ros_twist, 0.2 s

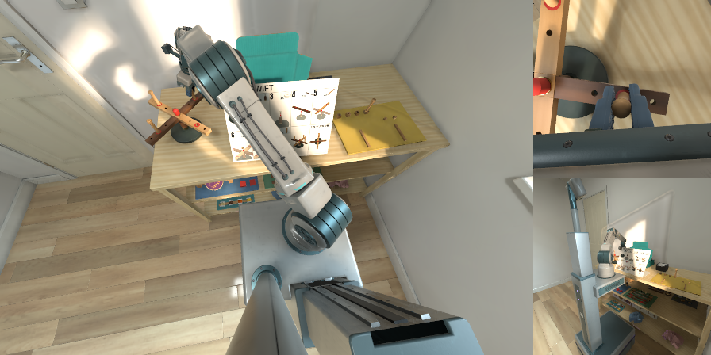R 677 389 143, 17 34 -93, 90 -43 1, 16. Base. Head -7 65. Camera -16 143 687, 41 -5 -91, -12 -99 0

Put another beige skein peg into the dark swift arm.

twist: {linear: {x: 0.000, y: 0.000, z: 0.000}, angular: {x: 0.00, y: 0.00, z: 0.00}}
gripper: {position: 0.042}
cmd_vel: {linear: {x: 0.000, y: 0.000}, angular: {z: 0.00}}
head: {pan: 0.00, tilt: 0.00}
